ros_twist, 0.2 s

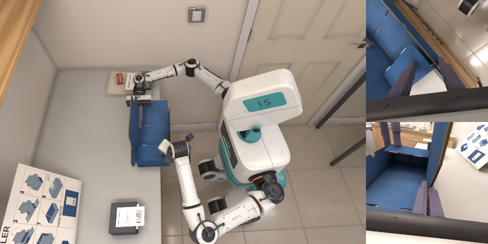R 526 -244 887, 15 95 -26, 99 -16 0, 3. L 414 -37 921, 16 -33 -93, -67 65 -35, 55. Base. Camera 451 433 2005, -12 -50 -86, -98 20 1

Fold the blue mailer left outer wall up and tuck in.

right_twist: {linear: {x: 0.000, y: 0.000, z: 0.000}, angular: {x: 0.00, y: 0.00, z: 0.00}}
right_gripper: {position: 0.000}
left_twist: {linear: {x: -0.002, y: -0.004, z: -0.020}, angular: {x: 0.43, y: 0.06, z: -0.52}}
left_gripper: {position: 0.055}
cmd_vel: {linear: {x: 0.000, y: 0.000}, angular: {z: 0.00}}
